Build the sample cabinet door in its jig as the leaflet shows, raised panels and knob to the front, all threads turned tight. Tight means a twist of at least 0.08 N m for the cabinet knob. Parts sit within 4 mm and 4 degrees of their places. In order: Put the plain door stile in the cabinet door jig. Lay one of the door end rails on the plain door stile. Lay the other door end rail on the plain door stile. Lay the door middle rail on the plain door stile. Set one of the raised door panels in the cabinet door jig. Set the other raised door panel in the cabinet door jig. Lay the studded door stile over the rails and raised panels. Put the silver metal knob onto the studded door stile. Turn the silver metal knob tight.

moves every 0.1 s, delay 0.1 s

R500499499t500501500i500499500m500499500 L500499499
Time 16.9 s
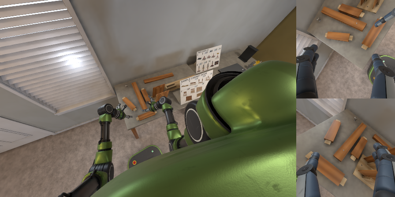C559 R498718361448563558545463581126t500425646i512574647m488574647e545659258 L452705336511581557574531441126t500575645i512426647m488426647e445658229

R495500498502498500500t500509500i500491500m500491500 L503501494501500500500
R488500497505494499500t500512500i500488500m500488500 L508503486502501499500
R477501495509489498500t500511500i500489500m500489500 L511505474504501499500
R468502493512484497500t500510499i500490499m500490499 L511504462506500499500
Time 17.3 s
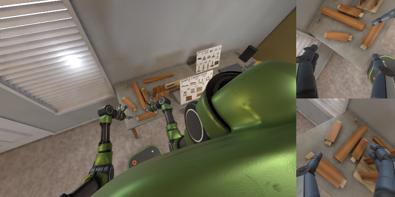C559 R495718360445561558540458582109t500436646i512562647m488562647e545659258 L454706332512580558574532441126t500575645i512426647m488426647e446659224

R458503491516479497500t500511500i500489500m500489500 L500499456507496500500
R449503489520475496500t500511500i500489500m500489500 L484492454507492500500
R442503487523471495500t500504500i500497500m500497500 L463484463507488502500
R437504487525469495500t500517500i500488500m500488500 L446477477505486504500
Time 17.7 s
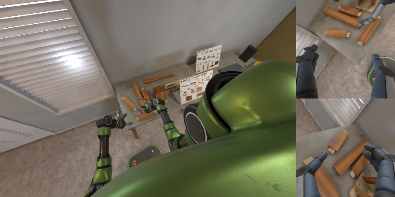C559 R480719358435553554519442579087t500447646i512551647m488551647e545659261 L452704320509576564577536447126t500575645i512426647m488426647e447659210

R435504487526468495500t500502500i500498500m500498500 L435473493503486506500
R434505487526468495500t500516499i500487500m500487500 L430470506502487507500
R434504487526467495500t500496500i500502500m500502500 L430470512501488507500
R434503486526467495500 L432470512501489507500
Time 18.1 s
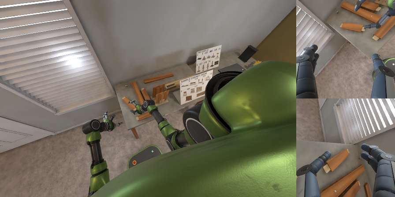C559 R458721354419542541488420559068t500458646i512543647m488543647e543659268 L430695317494573568582543462126t500575645i512426647m488426647e450659205

R434502485527468495500t500492500 L438473510500490507500
R434501484527468495500 L446476508500491506500
R435501484527468495500 L458481506500493505500
R435500485527468495500 L469485505500495503500
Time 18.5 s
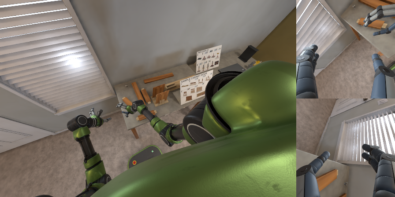C559 R431722347409537517465408516079t500451646i512548647m488548647e531657280 L407686321480572567582549472126t500575645i512426647m488426647e445659216

R438500486527470495500 L481490504500497502500
R441499487525471495500
R449499487522475495500 L498498500
R457498488519479496500
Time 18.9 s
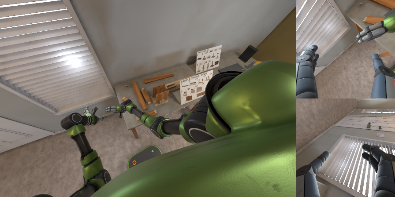C559 R411722342409541496462411474080t500451646i512548647m488548647e517652288 L402683322477572566582550474126t500575645i512426647m488426647e444659219

R467498490515483497500 L501499499
R476497492512487498500
R485498495507492498500
R493498497504496499500
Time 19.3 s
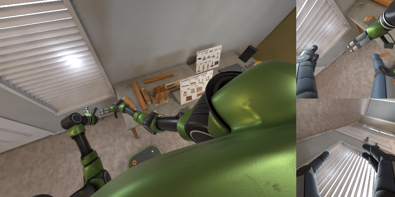C559 R401722340411544488465418455080t500451646i512548647m488548647e510649291 L402683322477572566582551474126t500575645i512426647m488426647e444659219

hold
R501499499
hold
hold
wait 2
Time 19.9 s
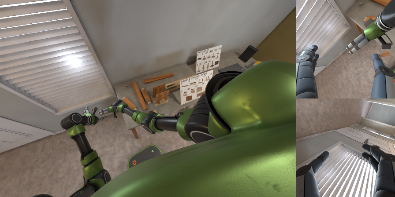C559 R400722339412545487466419453080t500451646i512548647m488548647e508648292 L402683322477572566582551474126t500575645i512426647m488426647e444659219

R502499499 L502499499
hold
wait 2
L501499499
B501497500
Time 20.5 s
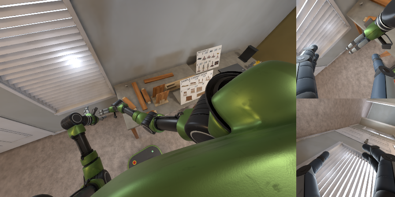C559 R400722339412545487465419453080t500451646i512548647m488548647e508648292 L402683322477571566582551474126t500575645i512426647m488426647e444659219

B504491501
B506485502
B509479502
B511473502
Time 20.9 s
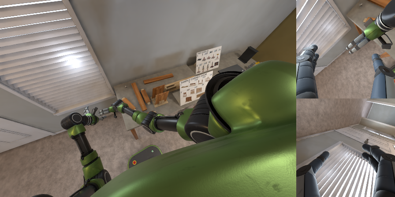C559 R401722340412545487465419453080t500451646i512548647m488548647e508648292 L403683323477571566582550474126t500575645i512426647m488426647e444659219

B514467503
R502499500 B516462503
B518457504
B519452504
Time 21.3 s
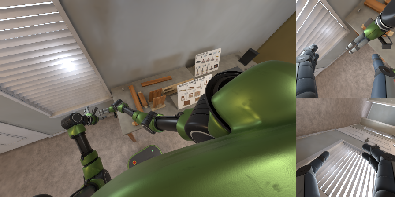C559 R400722339412545487465419453080t500451646i512548647m488548647e507648290 L403683322477571566582551474126t500575645i512426647m488426647e442659217

B521448505
B523444505
B525441505
B526438505
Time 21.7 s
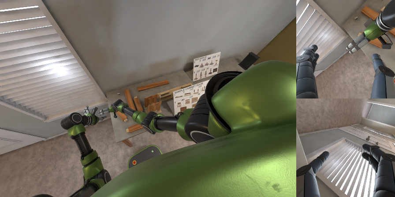C559 R400722339412545487465419453080t500451646i512548647m488548647e506648290 L402683322477571566582551474126t500575645i512426647m488426647e442659217

B527435506
B527433506
B528432506
B528431506
